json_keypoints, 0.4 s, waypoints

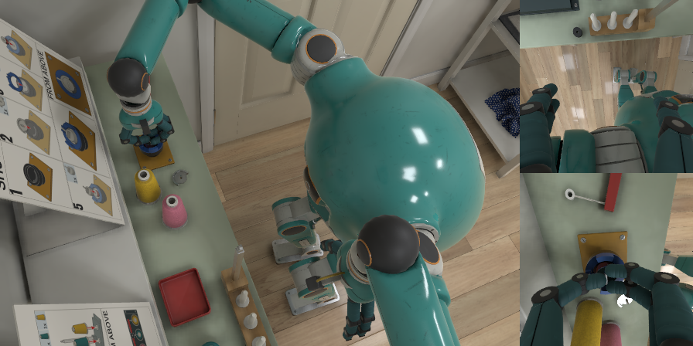R 482 -209 50, -6 0 -100, -99 -12 6, 0, tips 0 -9 128, 12 7 130, -12 7 130. L 220 247 233, 0 0 -100, 0 -100 0, 126, tips 0 75 145, 12 -74 147, -12 -74 147. Base. Camera 462 362 989, -20 -41 -89, -96 26 9
{"right": {"points": [489.3, -208.3, 169.5, 492.1, -207.4, 49.1, 472.3, -209.7, 50.3], "thumb": [0.0, -8.6, 128.3], "index": [11.5, 6.7, 129.9], "middle": [-11.5, 6.7, 129.9]}, "left": {"points": [219.9, 247.3, 353.0, 219.7, 174.0, 233.1, 219.8, 320.1, 232.9], "thumb": [0.0, 75.1, 145.4], "index": [11.5, -74.0, 146.6], "middle": [-11.5, -74.0, 146.6]}, "base": [0.0, 0.0, 0.000]}

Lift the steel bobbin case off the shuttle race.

{"right": {"points": [489.3, -208.3, 175.4, 492.1, -207.4, 55.1, 472.2, -209.7, 56.3], "thumb": [0.0, -4.0, 125.4], "index": [11.5, 2.7, 127.9], "middle": [-11.5, 2.7, 127.9]}, "left": {"points": [219.9, 247.3, 353.0, 219.7, 174.1, 233.1, 219.8, 320.2, 232.9]}, "base": [-0.1, -0.2, 0.000]}
